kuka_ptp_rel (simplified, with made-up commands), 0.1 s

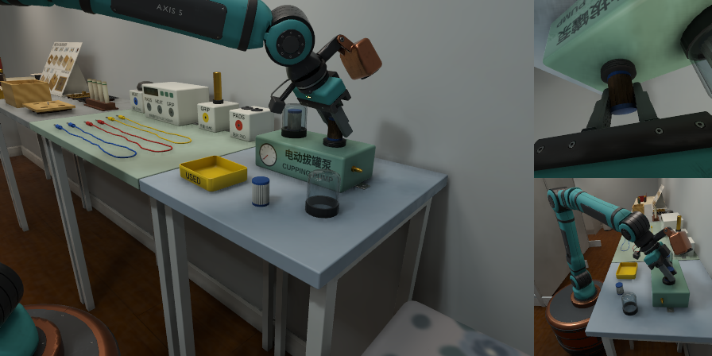R joints 46 4 99 19 43 -31, 623 -513 109, 55 -26 -79, 43 91 0, 31. Camera -52 -805 275, 76 54 -36, 58 -81 1

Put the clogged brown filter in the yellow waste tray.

PTP_REL {A1 0.00, A2 -0.06, A3 -0.41, A4 -0.16, A5 0.44, A6 0.22}
GRIP(26.9)
